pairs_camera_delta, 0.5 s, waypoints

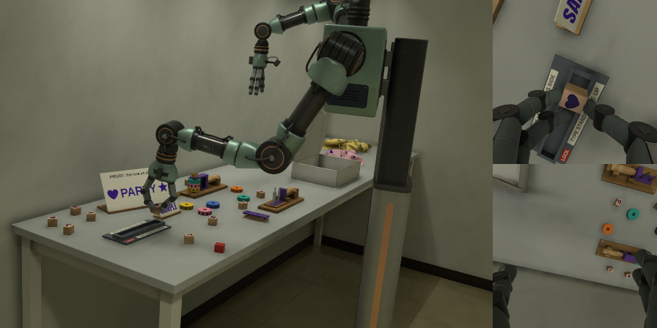R 47 -302 2188, -8 97 22, -25 19 -95, 126, tips 0 -75 146, 12 74 147, -12 74 147. L -274 127 1639, -23 92 31, 95 28 -14, 15, tips 0 17 145, 12 -21 147, -12 -10 144. Base. Camera 1346, 8 -97 -22

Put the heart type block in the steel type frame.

R: position x=+1 y=+0 z=-1 rotation rx=+0.1 ry=+0.0 rz=+0.1 | L: position x=-1 y=+4 z=+3 rotation rx=+0.3 ry=+0.9 rz=+1.4 grip=-15 thumb thumb_x=+0 thumb_y=-8 thumb_z=-3 index index_x=+0 index_y=+13 index_z=-4 middle middle_x=+0 middle_y=+0 middle_z=+0 | base forward=+0 left=+0 turn_left=+0.0
